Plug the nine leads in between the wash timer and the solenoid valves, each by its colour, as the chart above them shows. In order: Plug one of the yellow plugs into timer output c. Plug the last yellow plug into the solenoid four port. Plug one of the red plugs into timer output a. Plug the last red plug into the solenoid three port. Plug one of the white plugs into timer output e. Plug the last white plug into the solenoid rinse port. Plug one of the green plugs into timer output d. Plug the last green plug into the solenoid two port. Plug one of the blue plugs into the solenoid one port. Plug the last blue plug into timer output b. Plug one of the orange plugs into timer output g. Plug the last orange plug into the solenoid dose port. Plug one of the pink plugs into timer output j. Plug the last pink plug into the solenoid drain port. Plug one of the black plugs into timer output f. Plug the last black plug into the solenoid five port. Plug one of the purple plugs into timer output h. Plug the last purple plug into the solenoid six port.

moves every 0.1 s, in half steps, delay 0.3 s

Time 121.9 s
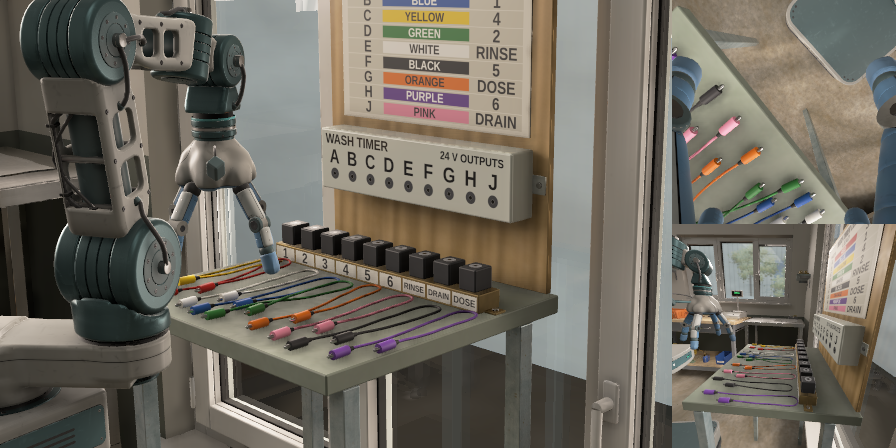C514 R460599620500600500421500561160t500407658i593500658m500593658r407500658e433522554

hold
R500494500
R500480500e500482500
R500464500e500464500
R500452500e500454500
R500452500e500456500
R500458500e500458500
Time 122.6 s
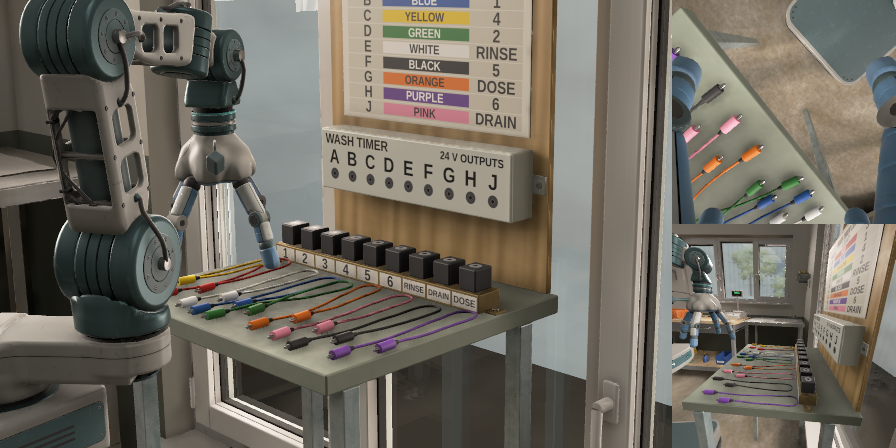C514 R460596620500600500421500561160t500407658i593500658m500593658r407500658e432521554

R500472500e501462501
hold
hold
hold
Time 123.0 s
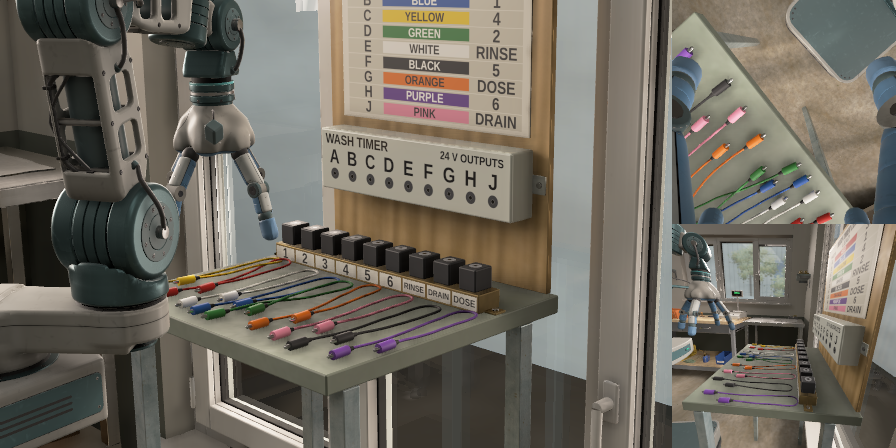C514 R460586620500600500421500561160t500407658i593500658m500593658r407500658e432511554

hold
hold
hold
R501500501
R503498505
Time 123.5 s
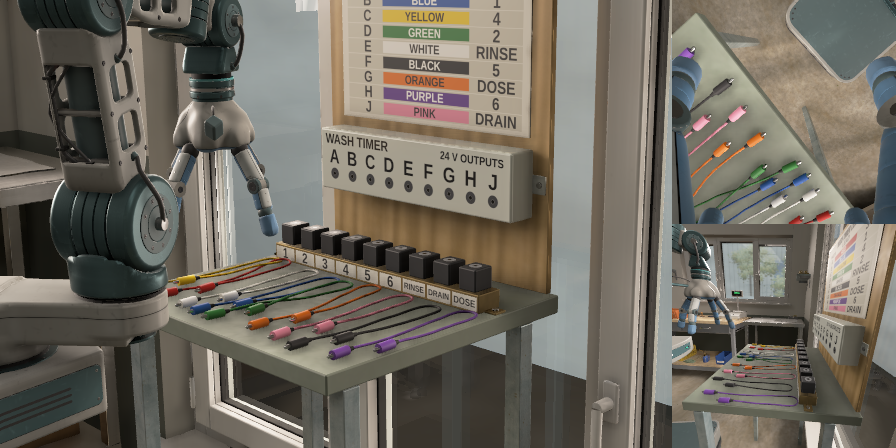C514 R460586620500600500421500562160t500407658i593500658m500593658r407500658e433509554

R505498510500502500500
R508498515503504500500
R511498518503506500500e495500517
R514498521503506500500e496500523
R514498526503506500500e497500527
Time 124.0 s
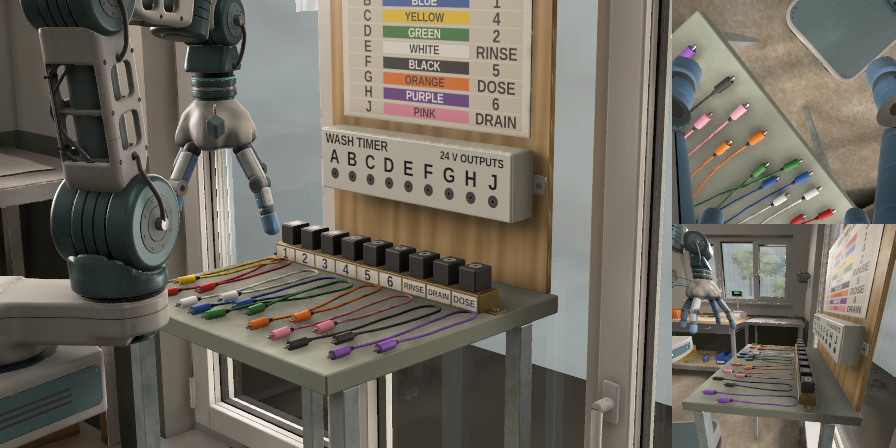C514 R460586621500600500422500562160t500407658i593500658m500593658r407500658e433509555

R516496527503508500500e497500530
R517494532503508500500e496500534
R518496537504510498500e495500536
R518496537504510498500e492500539
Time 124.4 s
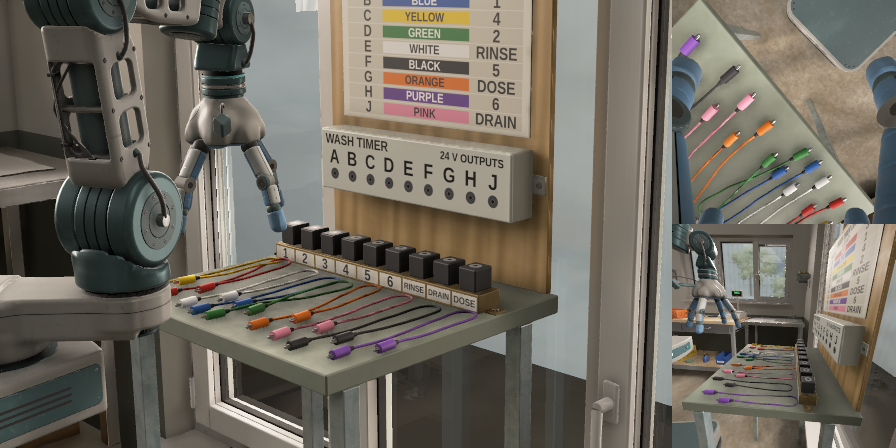C514 R463585626500600502425498566160t500407658i593500658m500593658r407500658e432508560

R518494537504512498500e489500542
R518494540506512500500e488500546
R518494543506512500500e485500546
R516492542504514498500e483498549
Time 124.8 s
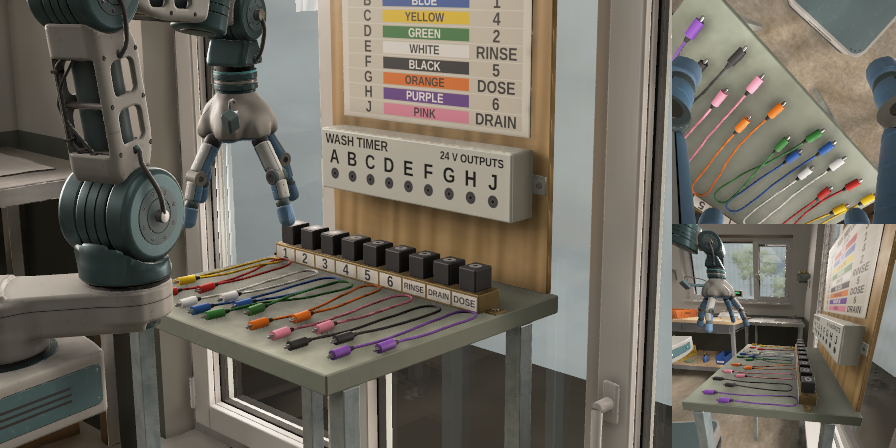C514 R467584635500600505431496572160t500407658i593500658m500593658r407500658e431508570

R514492542505514497500e480498549
R511492542507514498500e476500548
R509492541507514498500e473500548
R508492536505516497500e470500548
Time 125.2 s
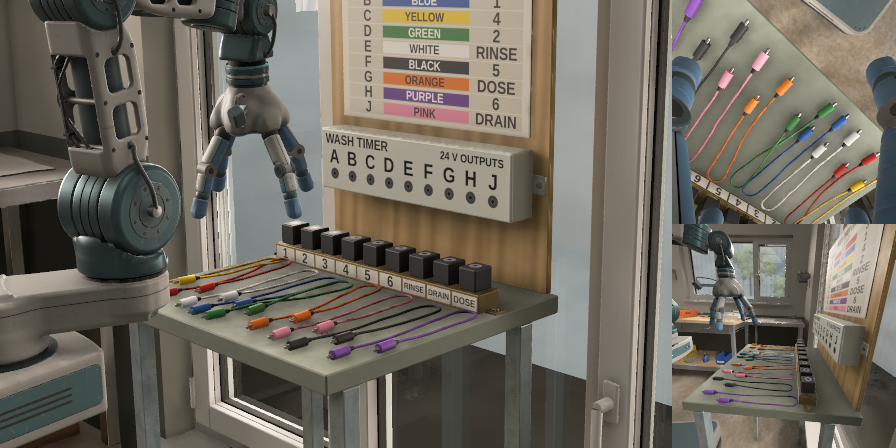C514 R471583643501600508437494577160t500407658i593500658m500593658r407500658e429508578

R505492534505516497500e467500548
R503490530507516498500e466500547
R502490528507516498500e463500544
R498492523505516497500e460500542
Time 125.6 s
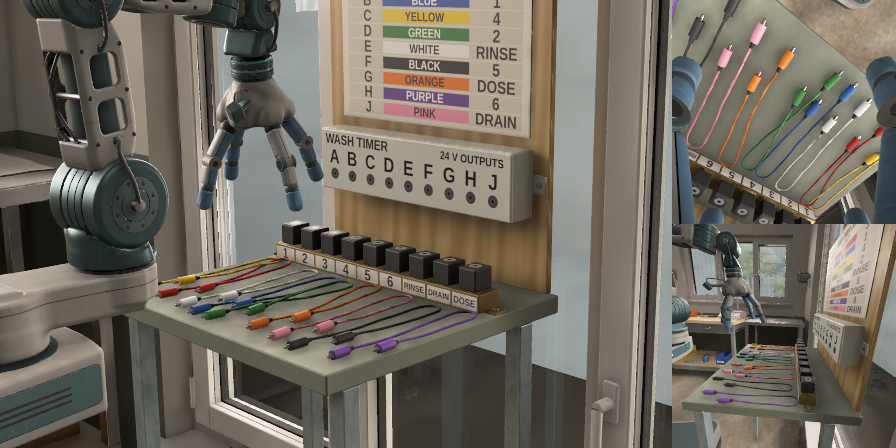C514 R472581651503599513445491583160t500407658i593500658m500593658r407500658e423508588

R495492520505516497500e460500539
R495490514505516497500e458498535
R492490509505514497500e458498532
R490490505505514497500e456500528
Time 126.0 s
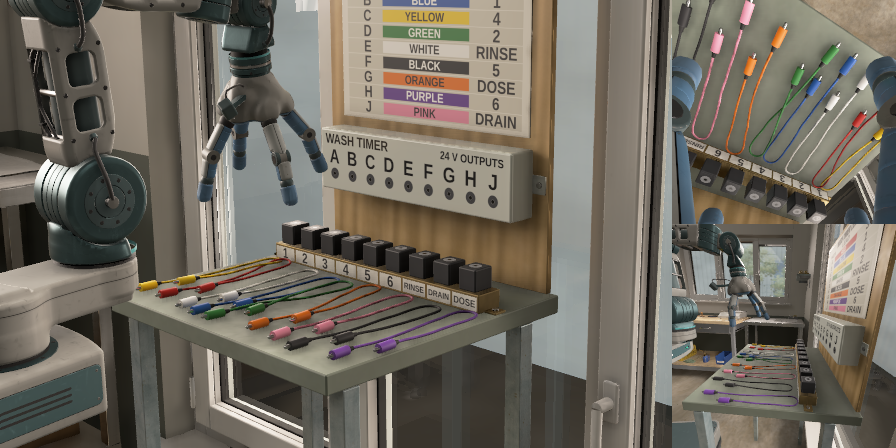C514 R472579657507598517456487589160t500407658i593500658m500593658r407500658e414508599

R489490501505514497500e457500524
R490492496504514498500e459500522
R490492493504514498500e460500518
R488492492504514498500e461500513
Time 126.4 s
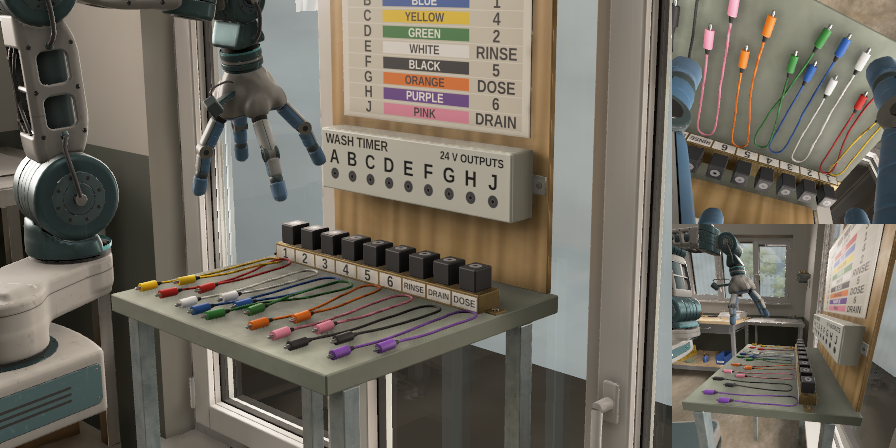C514 R471577659510597520464485592160t500407658i593500658m500593658r407500658e407508604

R488492489503512497500e462500509
R488492486503510497500e464500508
R489494485503510497500e466500505
R491494484504510498500e470498503
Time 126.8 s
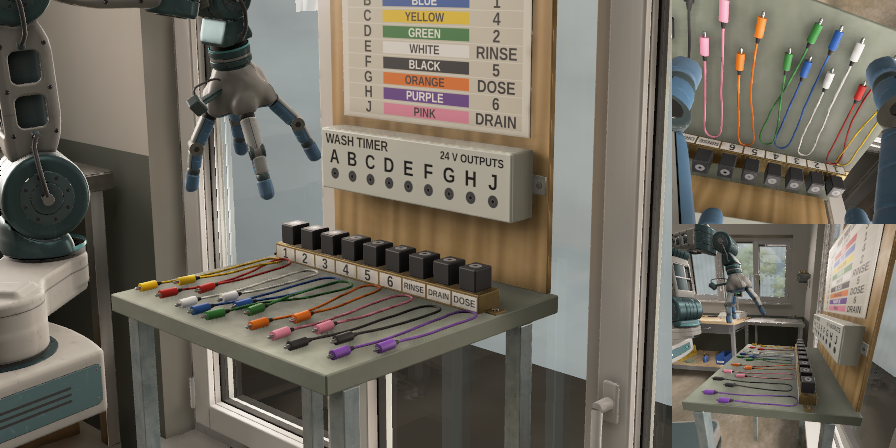C514 R468575657513597522474482595160t500407658i593500658m500593658r407500658e399508608

R491494484503510500500e473500503
R491494486501508499500e477500501
R491496486501506499500e479500500
R494496486501506499500
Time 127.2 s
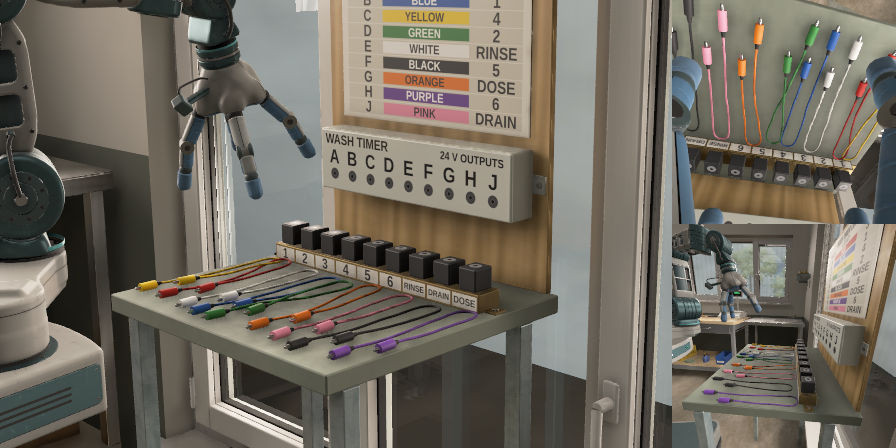C514 R466574654516596524480479596160t500407658i593500658m500593658r407500658e392508609

R495496490
R497498495500502500500
R498500496500502500500
R498500496
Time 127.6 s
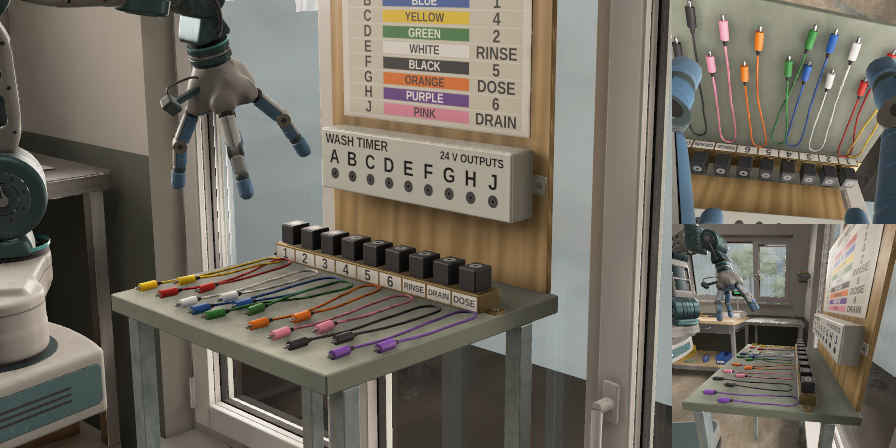C514 R465573651519595524485478596160t500407658i593500658m500593658r407500658e387508609

hold
hold
hold
B500500502
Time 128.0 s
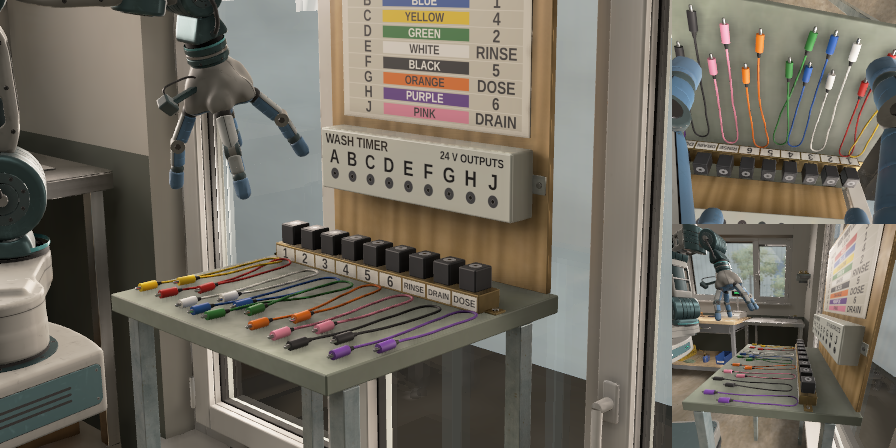C514 R464573651519595524486478597160t500407658i593500658m500593658r407500658e386508609

B500500510
B500500524
B500500538
R499498501 B500500550
B500500560
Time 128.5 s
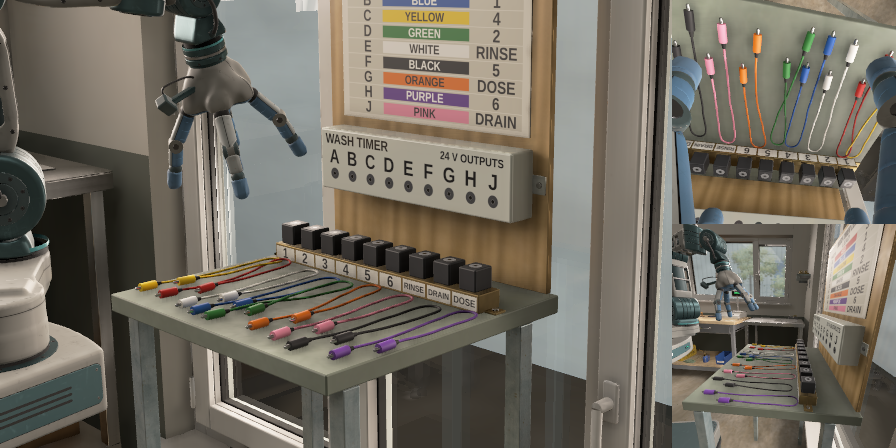C514 R463573652518595524484478596160t500407658i593500658m500593658r407500658e385508609

R497500500 B500500567
R497500500 B500500572
B500500574
B500500575
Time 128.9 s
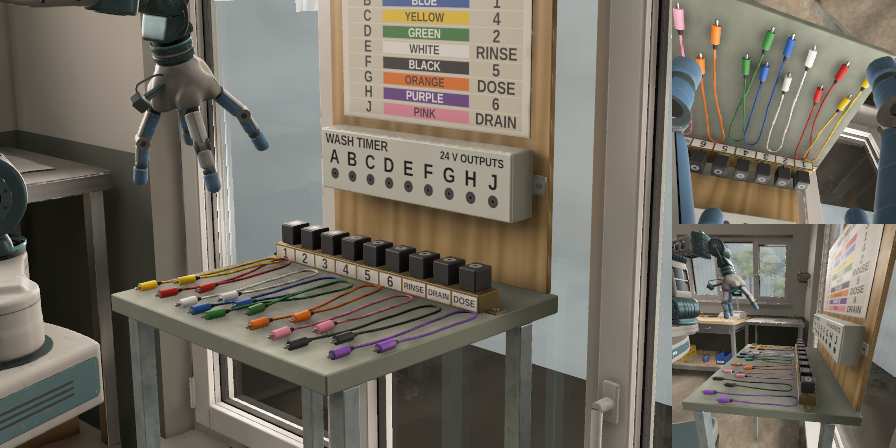C514 R446573663514595527469478592160t500407658i593500658m500593658r407500658e378508608

B500500571
B500500566
B500500558
B500500548
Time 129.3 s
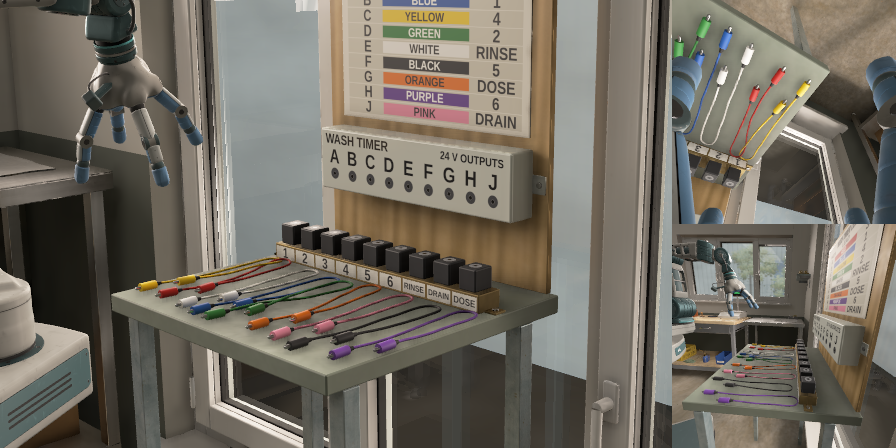C514 R421573674508595530449478583160t500407658i593500658m500593658r407500658e367508605

B500500535
R503500500 B500500521
B501500508
R504500501 B508500501
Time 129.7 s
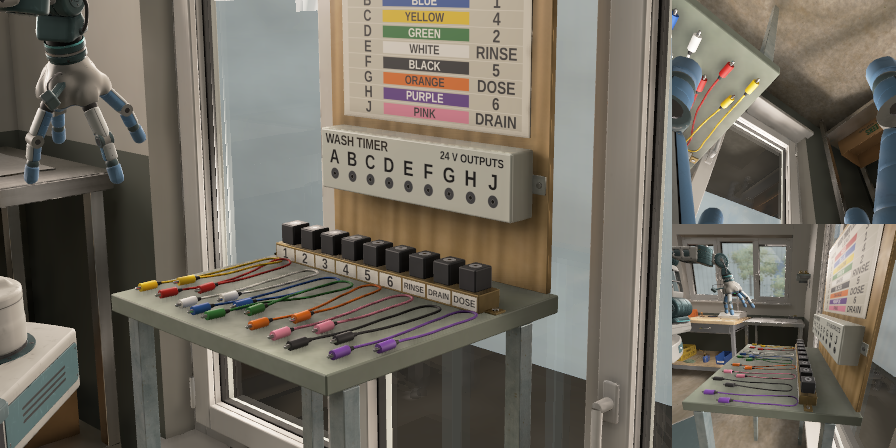C514 R401573678503595530436479574160t500407658i593500658m500593658r407500658e359508601

B522500499
R502502504 B537500500
B548500500
B554500501
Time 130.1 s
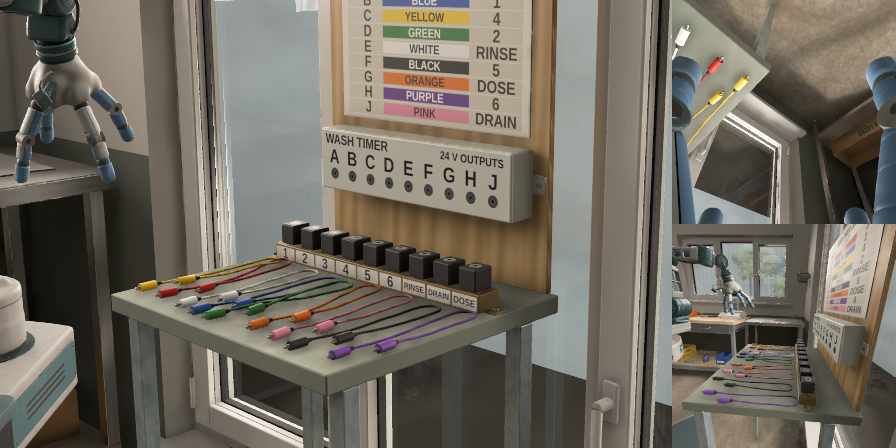C514 R398572680502595531434478572160t500407658i593500658m500593658r407500658e357508601

B555500501
B552500501
B544500501
B532500500
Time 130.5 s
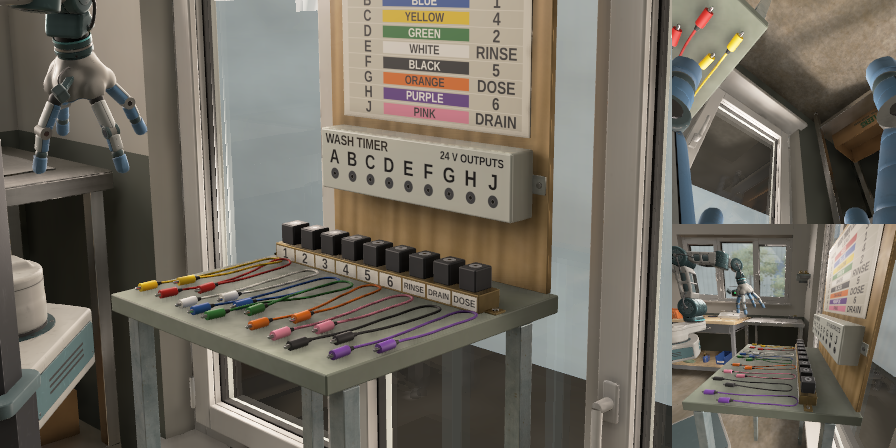C514 R400573702502595531434478572160t500407658i593500658m500593658r407500658e358508620

B517500500
B505500497
B501500489
B502500476
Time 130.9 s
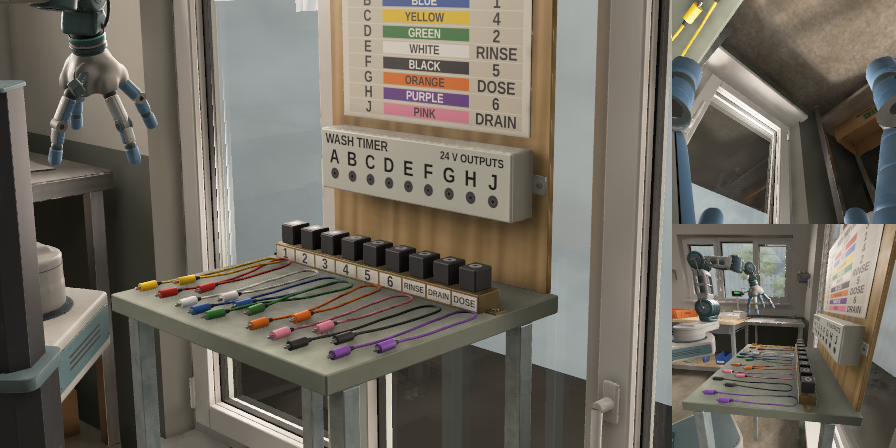C514 R401573719502595530434479572160t500407658i593500658m500593658r407500658e360508640

R503502503 B504500463
B506500453
B507500445
B508499437
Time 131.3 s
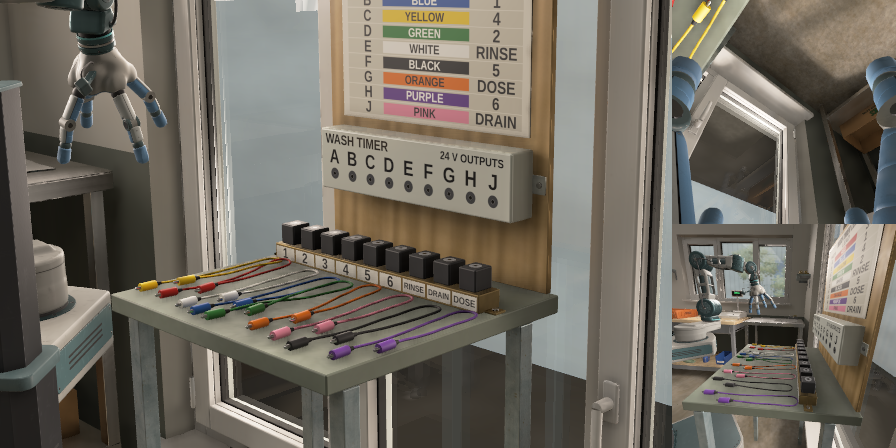C514 R406573719504595530437479575160t500407658i593500658m500593658r407500658e361508642

B509499431
R503500500 B510499427
B511499424
B511499422
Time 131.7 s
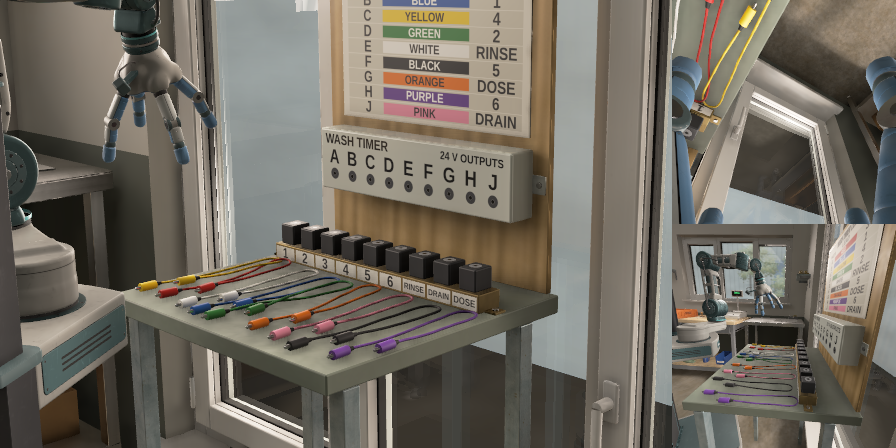C514 R431573717510595529454478586160t500407658i593500658m500593658r407500658e372508651

B510499423
B510499426
B510499430
B509499436
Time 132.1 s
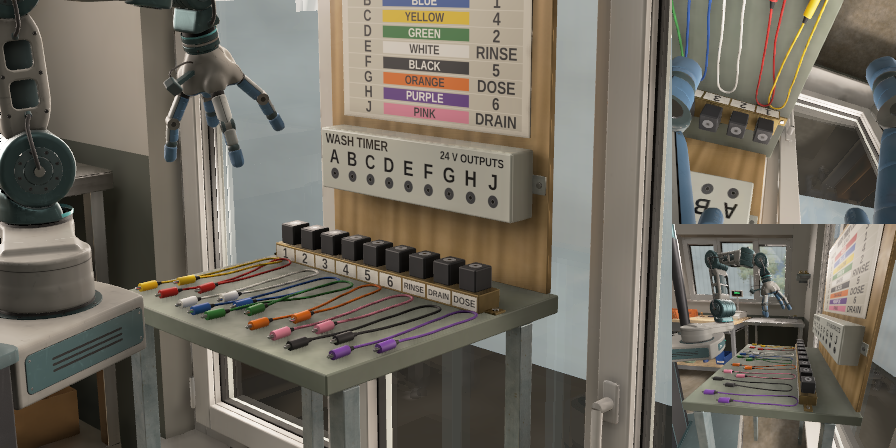C514 R456573710515595526472478594160t500407658i593500658m500593658r407500658e382508657

B507499444
B506499453
B505500463
R499500501 B504500473
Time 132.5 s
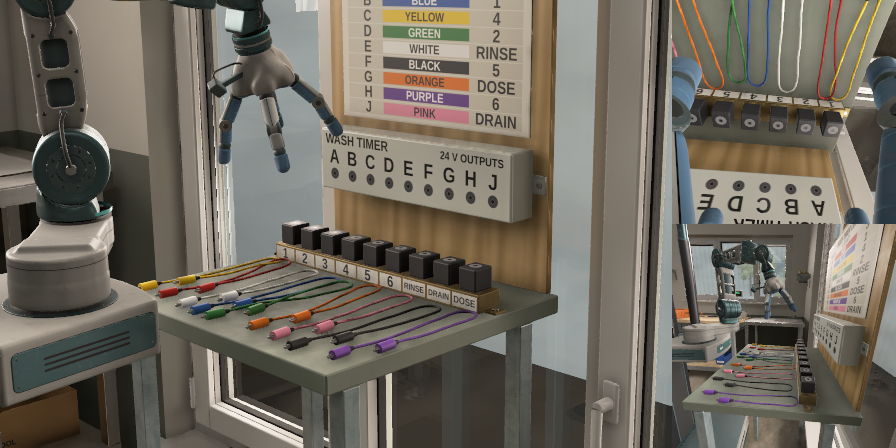C514 R478573698520595523492478597160t500407658i593500658m500593658r407500658e396508661

B502500485
R496500502
hold
hold
